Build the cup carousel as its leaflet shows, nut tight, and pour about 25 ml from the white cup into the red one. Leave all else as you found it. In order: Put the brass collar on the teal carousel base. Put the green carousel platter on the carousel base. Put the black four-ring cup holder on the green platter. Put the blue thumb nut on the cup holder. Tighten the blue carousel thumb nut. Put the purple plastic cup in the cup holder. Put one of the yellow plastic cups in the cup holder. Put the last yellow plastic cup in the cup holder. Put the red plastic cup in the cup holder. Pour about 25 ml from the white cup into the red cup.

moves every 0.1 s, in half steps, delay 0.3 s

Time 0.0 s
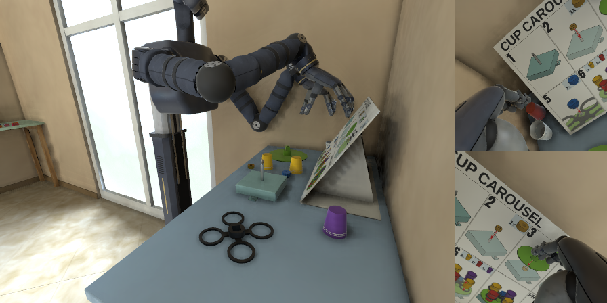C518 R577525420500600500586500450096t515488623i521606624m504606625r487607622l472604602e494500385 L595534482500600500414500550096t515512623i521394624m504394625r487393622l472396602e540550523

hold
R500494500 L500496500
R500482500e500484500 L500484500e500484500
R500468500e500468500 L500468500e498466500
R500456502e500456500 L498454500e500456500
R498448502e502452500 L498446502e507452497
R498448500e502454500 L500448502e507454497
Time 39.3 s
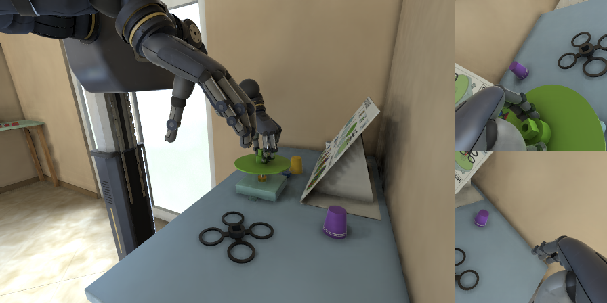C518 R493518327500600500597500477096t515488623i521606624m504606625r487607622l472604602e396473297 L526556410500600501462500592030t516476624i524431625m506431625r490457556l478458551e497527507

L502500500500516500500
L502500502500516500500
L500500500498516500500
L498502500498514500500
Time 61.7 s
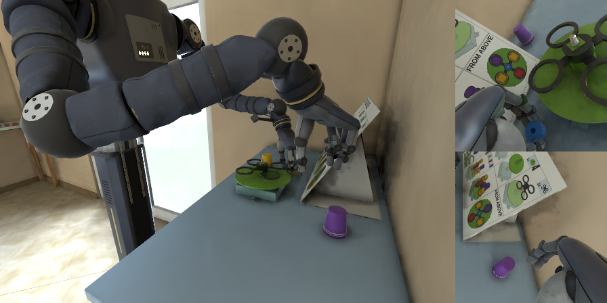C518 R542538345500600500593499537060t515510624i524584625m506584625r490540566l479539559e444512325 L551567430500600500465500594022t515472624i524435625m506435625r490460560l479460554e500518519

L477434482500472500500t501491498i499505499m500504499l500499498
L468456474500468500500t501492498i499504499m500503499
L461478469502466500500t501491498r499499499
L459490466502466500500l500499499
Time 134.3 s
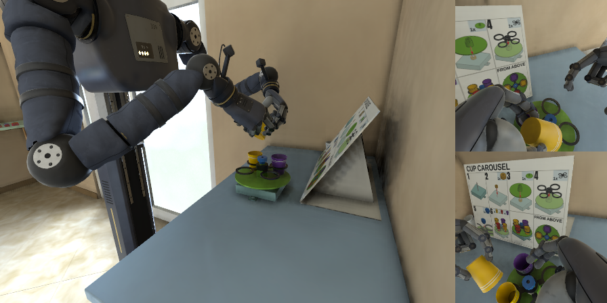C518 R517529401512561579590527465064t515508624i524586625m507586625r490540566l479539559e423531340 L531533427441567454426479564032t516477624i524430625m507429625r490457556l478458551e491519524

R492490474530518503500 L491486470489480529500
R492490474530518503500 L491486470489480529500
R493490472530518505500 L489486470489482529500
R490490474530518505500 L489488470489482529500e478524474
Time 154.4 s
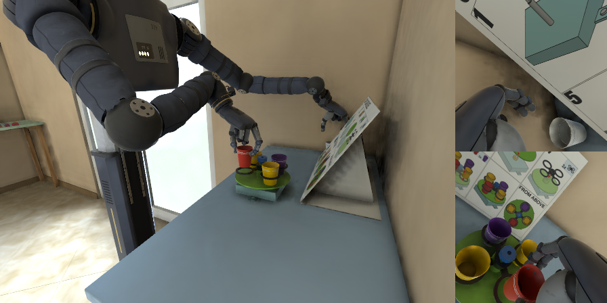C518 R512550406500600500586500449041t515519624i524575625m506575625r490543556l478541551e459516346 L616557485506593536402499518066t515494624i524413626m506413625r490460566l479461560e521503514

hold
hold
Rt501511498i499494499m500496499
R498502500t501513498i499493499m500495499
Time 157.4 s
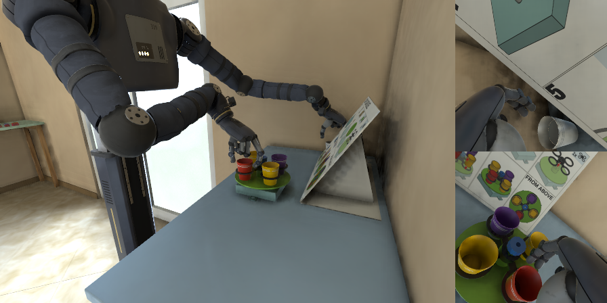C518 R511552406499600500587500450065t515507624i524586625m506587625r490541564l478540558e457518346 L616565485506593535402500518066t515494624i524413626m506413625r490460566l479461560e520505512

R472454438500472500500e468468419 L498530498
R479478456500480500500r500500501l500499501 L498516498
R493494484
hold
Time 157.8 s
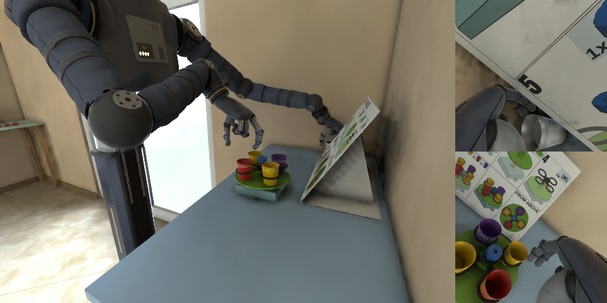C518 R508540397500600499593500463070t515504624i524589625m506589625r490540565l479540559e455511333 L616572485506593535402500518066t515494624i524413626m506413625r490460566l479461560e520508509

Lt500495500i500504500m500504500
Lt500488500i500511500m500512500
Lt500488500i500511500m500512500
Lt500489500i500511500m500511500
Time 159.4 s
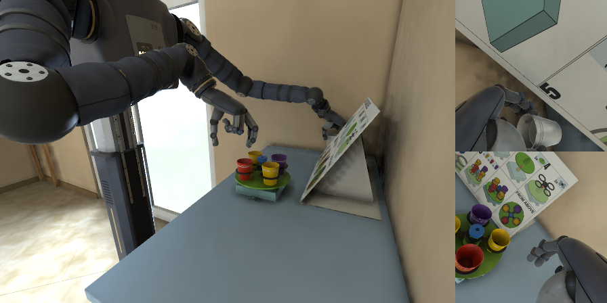C518 R500534377500600500600500494070t515504624i524589625m506589625r490540566l479539560e437500312 L616556485507593535402500518039t515480624i524426625m506426625r490460559l479460553e520504514

R467478423502464500500 L478432486498506502500t501488498i499505499r499499499l500499499
R467478423500464500500 L458454472498510502500m499506499
R467478423500464500500 L442480459498514502500r499499499l500499499
R467478423502464500500 L435494454497516504500r500498499
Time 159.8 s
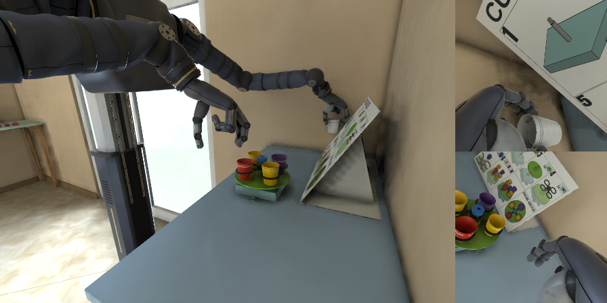C518 R493530362500600500598501519070t515504624i524589625m506589625r490540566l479539560e414485299 L614542484507594534402500520040t515481624i524426625m507426625r490459557l478459552e521498519

R468478425502466500500 L435500454497516504500t500489498
R474482439500472500500 L435502456497516504500e486494520
R481488456500478500500 L433500454497516504500e487494518
R492494476 L435500454497516504500e488498512
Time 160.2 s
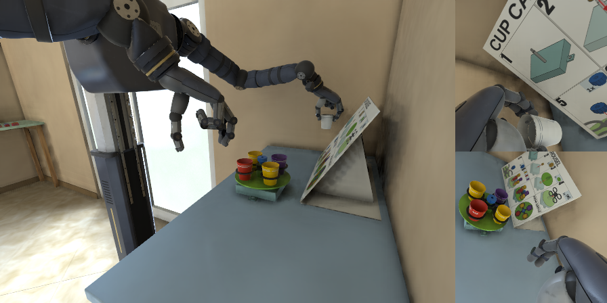C518 R486525345500600500590500544070t515504624i524589625m506589625r490540566l479539560e395472297 L600539474510594532405499531040t515481624i524426625m506426625r490457556l478458551e517498524

L435502454497514504500e490502510
R500500500 L435502454497514504500
L435500454497516504500
L433500454497516504500
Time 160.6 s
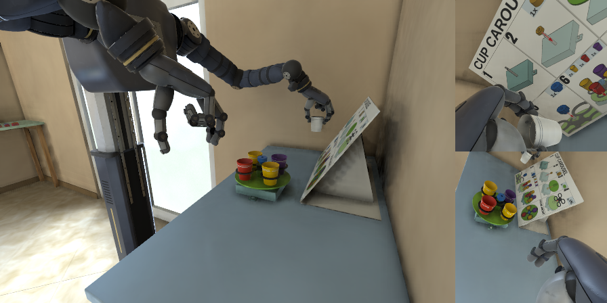C518 R484523339500600500585500552070t515504624i524589625m506589625r490540566l479539560e390469297 L586539463512595529409498542040t515481624i523426625m506426625r490457556l478458551e514497528

L433500454495516503500
L435500454496516501500
L435502454498516502500
L433500454497516504500
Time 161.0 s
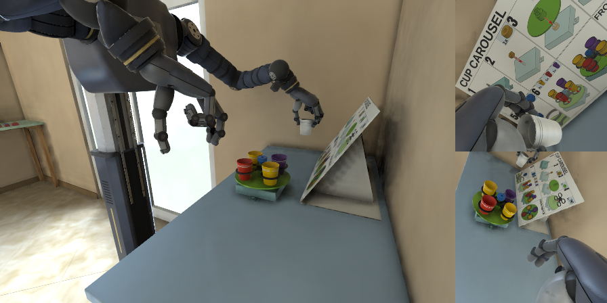C518 R484523339500600500585500552070t515504624i524589625m506589625r490540566l479539560e390469297 L571540453513596525415498553040t515481624i523426625m506426625r490457556l478458551e512499528

L435500454497516504500
L435500454497516504500
L435500454497516504500
L433500454498516502500
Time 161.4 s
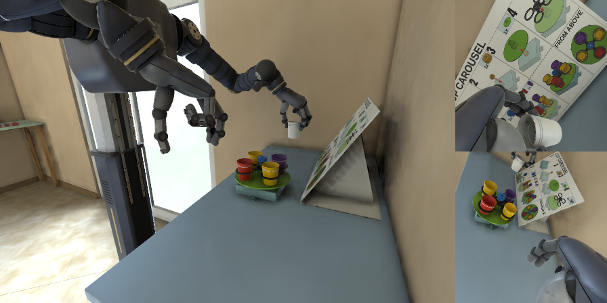C518 R484523339500600500585500552070t515504624i524589625m506589625r490540566l479539560e390469297 L557540443515597521422498563040t515481624i523426625m506426625r490457556l478458551e511503526

L433500454498516502500
L435500454497516504500
L435500454497516504500
L435500454497516504500
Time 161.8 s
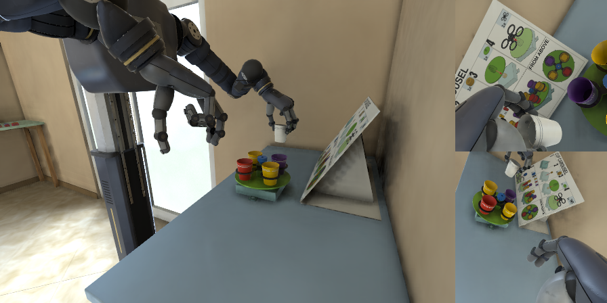C518 R484523339500600500585500552070t515504624i524589625m506589625r490540566l479539560e390469297 L540540431515597517432498573040t515481624i523426625m506426625r490457556l478458551e511509520

L435500454497516504500
L435500454497516504500
L433500454495516503500
L435500454496516501500
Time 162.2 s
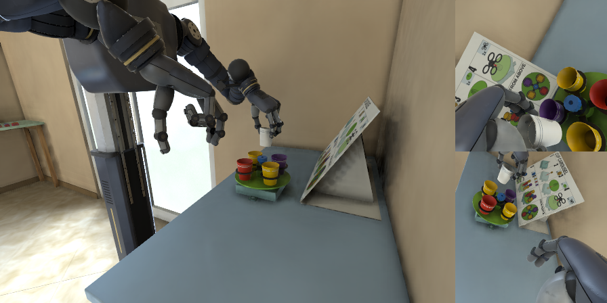C518 R484523339500600500585500552070t515504624i524589625m506589625r490540566l479539560e390469297 L526540420515598513441498581040t515481624i523426625m506426625r490457556l478458551e510516512

L435500454498516502500e495524450
L433500454497516504500
L435502454497516504500
L442514459498514502500
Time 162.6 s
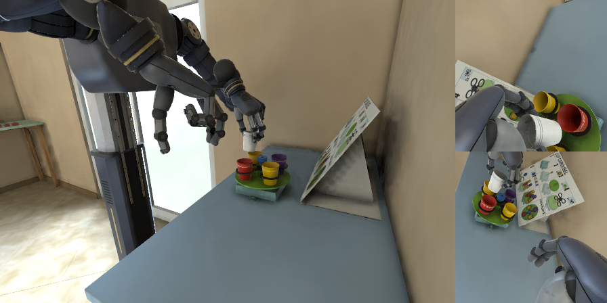C518 R484523339500600500585500552070t515504624i524589625m506589625r490540566l479539560e390469297 L513540411515598510450499587040t515481624i523426625m506426625r490457556l478458551e508522501

L453528467498512502500
L473544483498508502500
R500500502 L492548497
L502532502
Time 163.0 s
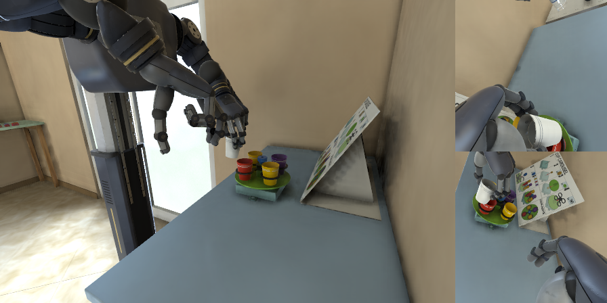C518 R484523339500600500585500552070t515504624i524589625m506589625r490540566l479539560e390469297 L501543402515599506460500592040t515481624i523426625m506426625r490457556l478458551e505527492

hold
hold
hold
hold
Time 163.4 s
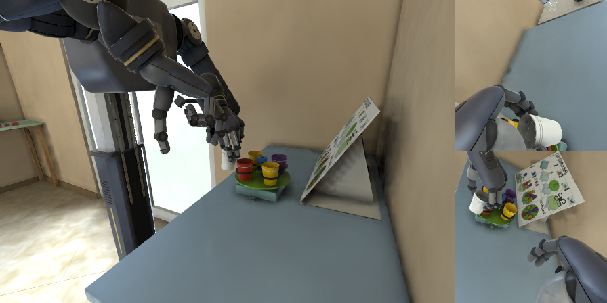C518 R484523340500600500585500552070t515504624i524589625m506589625r490540566l479539560e390469297 L500550402514599506461500592040t515481624i523426625m506426625r490457556l478458551e502528495

hold
hold
L500500500
hold
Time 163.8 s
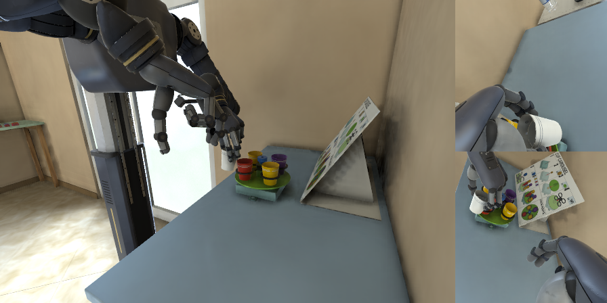C518 R484523339500600500585500552070t515504624i524589625m506589625r490540566l479539560e390469297 L500550401514599506461500592040t515481624i523426625m506426625r490457556l478458551e502528495

hold
Lt499489498m501506498
hold
hold
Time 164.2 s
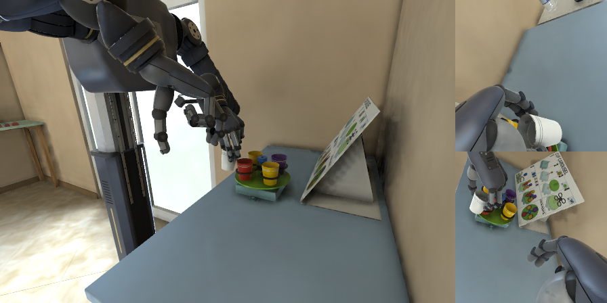C518 R484523339500600500585500552070t515504624i524589625m506589625r490540566l479539560e390469297 L500550401514599506461500592040t515481624i523426625m506426625r490457556l478458551e502528495

hold
hold
Lt501488498m500507498
hold
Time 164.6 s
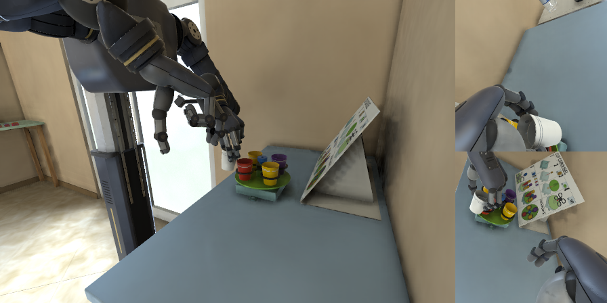C518 R484523339500600500585500552070t515504624i524589625m506589625r490540566l479539560e390469297 L500550401514599506461500592040t514481624i524426625m507426625r490457556l478458551e502528495

hold
hold
hold
hold
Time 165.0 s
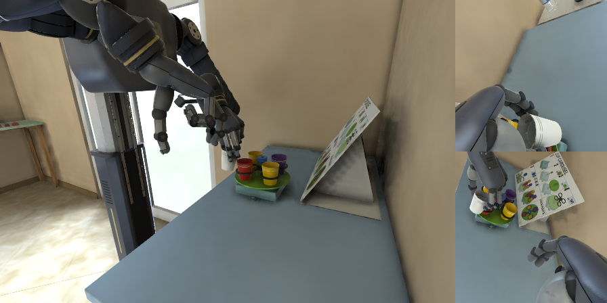C518 R484523339500600500585500552070t515504624i524589625m506589625r490540566l479539560e390469297 L500550401514599506461500592040t514481624i524426625m507426625r490457556l478458551e502528495

hold
L502502500499500506500
L502504500495500515500
L504506503490498523500
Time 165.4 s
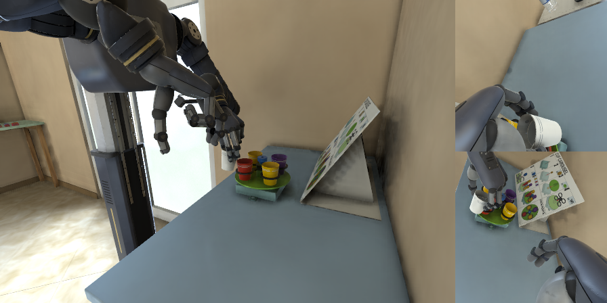C518 R484523339500600500585500552070t515504624i524589625m506589625r490540566l479539560e390469297 L500550401514599505461500592040t514481624i524426625m507426625r490457556l478458551e502528495

L506508503487498528500t502488498m499507498
L506510503486500532500
L508508503488500532500
L510502504489500530500
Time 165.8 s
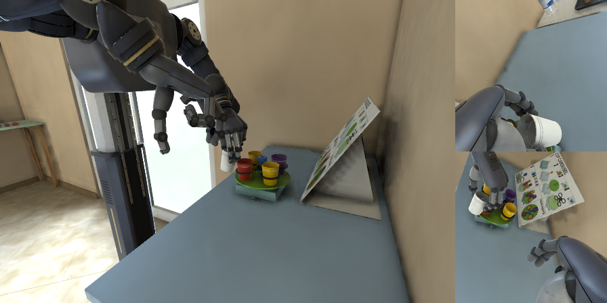C518 R484523339500600500585500552070t515504624i524589625m506589625r490540566l479539560e390469297 L500552401499600499461500592040t514481624i524426625m507426625r490457556l478458551e503526501

L513498506487500530500
L517494507486500532500t501487497
L517494507487498530500
L515494507487498526500t501487498
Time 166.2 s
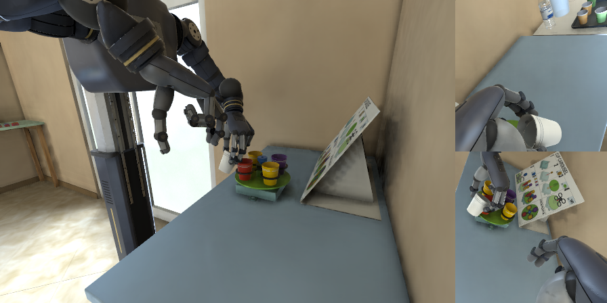C518 R484523339500600500585500552070t515504624i524589625m506589625r490540566l479539560e390469297 L501552402475596490461499592040t515481624i524426625m506426625r490457556l478458551e504522508

L509496506490500523500t501486498i500506499m500507498
L508498503490500521500
L510500504492500521500
L510498504492500523500
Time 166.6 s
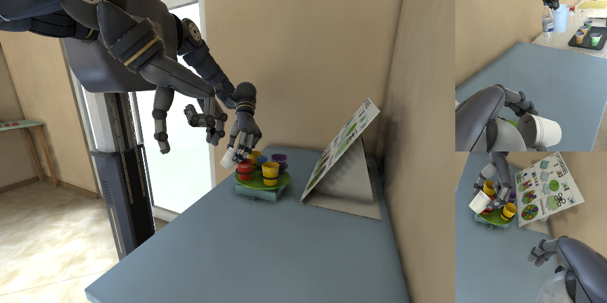C518 R484523339500600500585500552070t515504624i524589625m506589625r490540566l479539560e390469297 L503551403456588481461500592039t515481624i524426625m506426625r490457556l478458551e505518513

L510498504490500521500
L508500503490500521500
L506502503490500521500t500487498
L506502503492500521500t500488498i499505499
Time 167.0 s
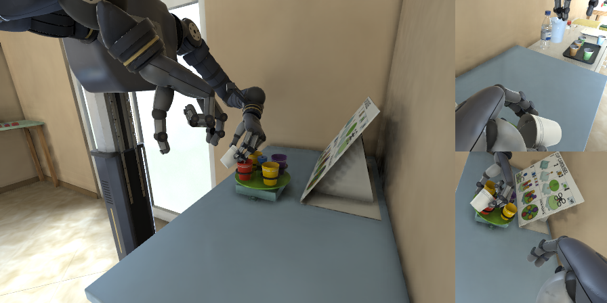C518 R484523339500600500585500552070t515504624i524589625m506589625r490540566l479539560e390469297 L505550403441577475461500592039t515480624i524426625m506426625r490457556l478458551e506517515

L506502503493500519500
L504502503493500515500
L502502502496500510500
L500500500500500498500e506494501
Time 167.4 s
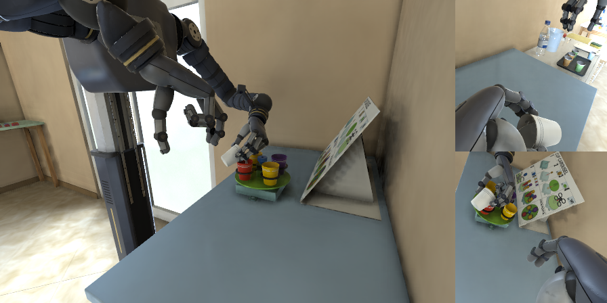C518 R484523339500600500585500552070t515504624i524589625m506589625r490540566l479539560e390469297 L506550404431567471461500592039t515481624i524426625m506426625r490457556l478458551e505517516

L496498497506500487500
L492496497510500477500
L489498496513500470500
L487498496514500466500
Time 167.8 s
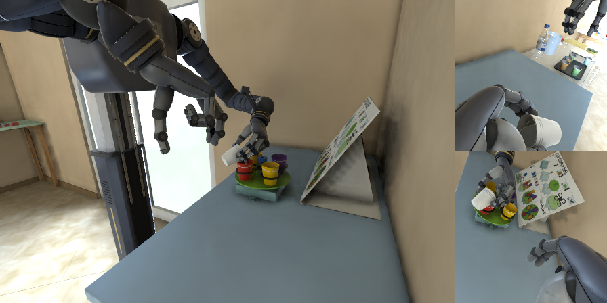C518 R484523339500600500585500552070t515504624i524589625m506589625r490540566l479539560e390469297 L506550404433569472461500592039t515481624i524426625m506426625r490457556l478458551e505516516

L487498494514500466500
L485502493514500466500
L485504493514500466500
L485506493514500466500
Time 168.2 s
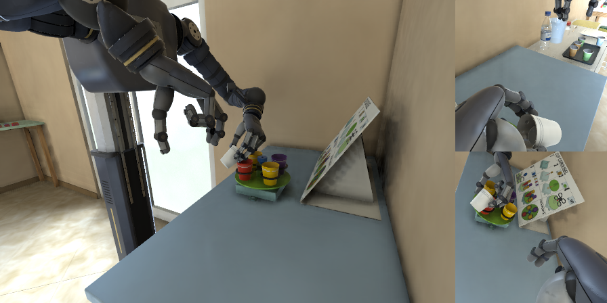C518 R484523339500600500585500552070t515504624i524589625m506589625r490540566l479539560e390469297 L504551403453586480461499592039t515481624i524426625m506426625r490457556l478458551e507516515

L483506493514500466500
L483506493514500466500
L485502493513500470500
L492500497509500481500
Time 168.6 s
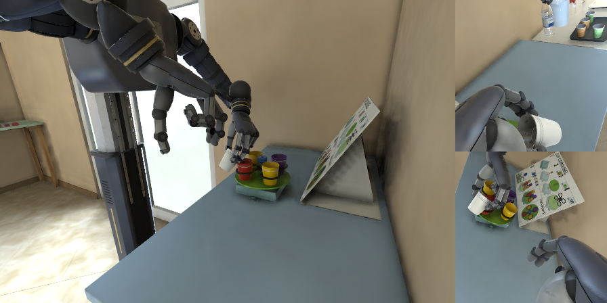C518 R484523339500600500585500552070t515504624i524589625m506589625r490540566l479539560e390469297 L501552402473596489460500592039t515481624i524426625m506426625r490457556l478458551e506520509

hold
hold
hold
hold
